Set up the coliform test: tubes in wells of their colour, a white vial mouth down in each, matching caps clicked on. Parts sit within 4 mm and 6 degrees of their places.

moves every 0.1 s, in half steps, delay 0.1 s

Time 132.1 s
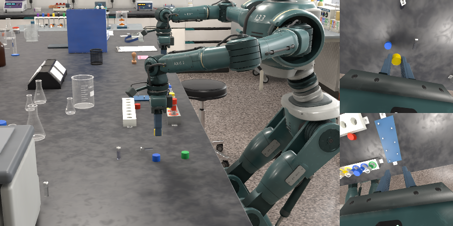C517 R491615811500600500490500600033e562560837 L492632641500600500490500600024e546562590

L525478602e463488535
L527480603
L528480601
L527478603
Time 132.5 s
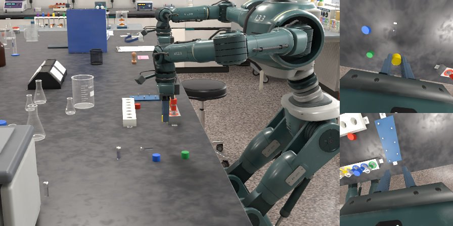C517 R491615811500600500490500600033e562560837 L497628662500600500490500600024e538560598

L527480603
L527480603
L524482595500500500500e461490565
Re500498500 L520484581e468486564
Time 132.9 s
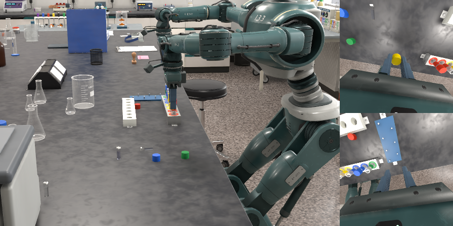C517 R491615811500600500490500600033e562560837 L502624681500600500490500600024e528558612

L515490558
L506498526
hold
hold
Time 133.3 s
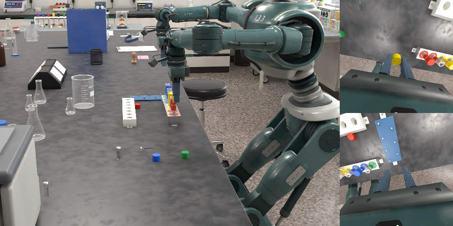C517 R491615811500600500490500600033e562560837 L504623689500600500490500600024e526557618

hold
B500499500
B500496500
B500491500
B499486500
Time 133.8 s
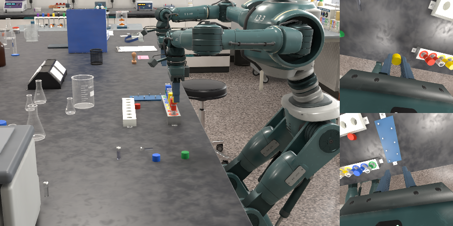C517 R491615813500600500490500600033e562560838 L503623690500600500490500600024e526557619

B499482500
B500477500
B500473500
B500470499
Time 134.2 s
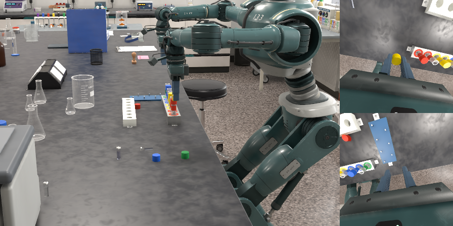C517 R491615820500600500490500600033e561560848 L503623698500600500490500600024e525557628

B499468499
B499465500
B499463500
B500462500
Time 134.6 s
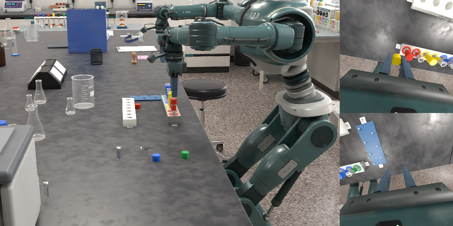C517 R489615835500600500491500600033e560560862 L502623712500600500490500600024e523557643

B500462500
B500462500
B499463500
B499464500
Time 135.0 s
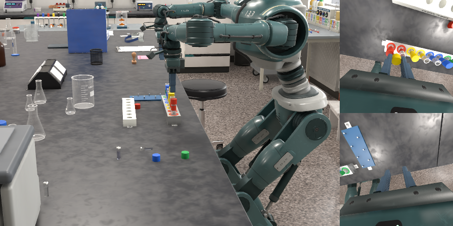C517 R488615853500600500491500600033e558560878 L500623730500600500490500600024e522557659

B499466500
B500468500
B500471500
B500475500
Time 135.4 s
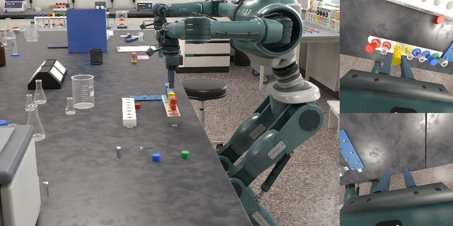C517 R486615867500600500491500600033e557560892 L499623744500600500490500600024e521557673

B500480500
B500484500
B499488500
B499492500
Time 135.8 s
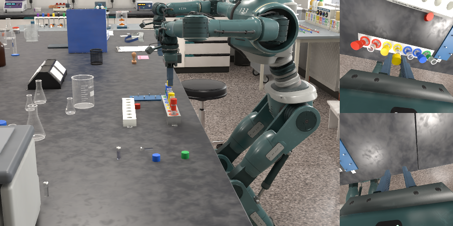C517 R486615874500600500491500600033e556560899 L498623751500600500490500600024e520557680

hold
hold
hold
hold
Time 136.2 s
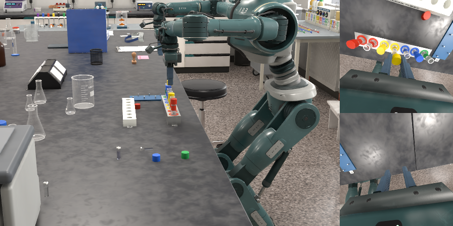C517 R486615875500600500491500600033e556560900 L498623752500600500490500600024e520557681

hold
L500522496
L500542491
L499540493
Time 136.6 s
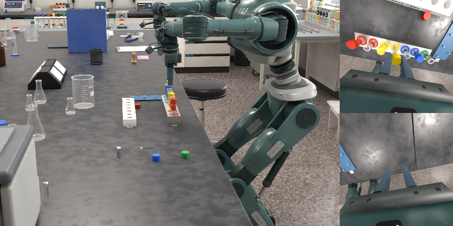C517 R486615875500600500491500600033e556560900 L498626751500600500490500600024e520560680

L499524497
L500520500
L500526500
L500522500
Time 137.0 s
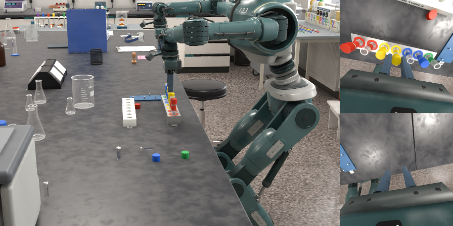C517 R486615875500600500491500600033e556560900 L498631751500600500490500600024e520562681

hold
hold
L502508496
L502502496498500499500
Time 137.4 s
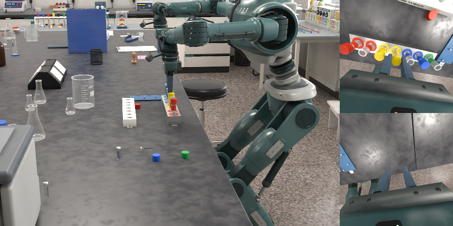C517 R486615875500600500491500600033e556560900 L498631751499600500490500600024e520562680

L501496498498500508500
L500492500497500519500
L497486501497500523500
L497484501499500520500
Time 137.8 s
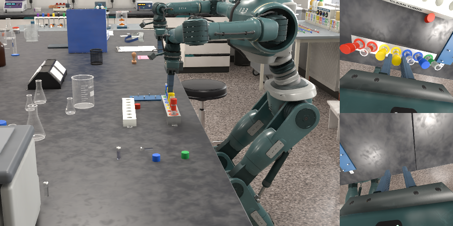C517 R486615875500600500491500600033e556560900 L498629751487599498490500600024e520560680

L498490499501500512500
L498496499500500504500
hold
hold
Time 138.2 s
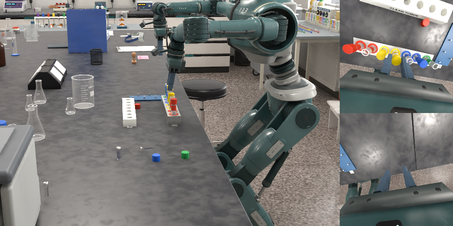C517 R486615875500600500491500600033e556560900 L497628751483599498490500600024e521559680

L501504498500500504500
L501508498500500509500
L500514500e499498502
L500516500498500504500
